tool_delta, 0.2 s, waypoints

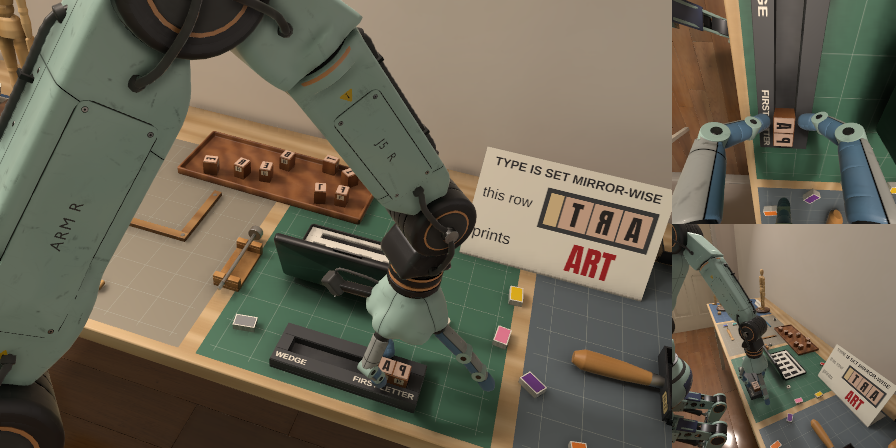R 121 657 512, -1 100 -2, 72 2 69, 95, tips 0 -26 146, 23 14 147, -98 56 127. Base. Camera 694, 5 64 76, 100 -7 0

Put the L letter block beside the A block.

R500500492500500500499t500500500i500500500m500500499
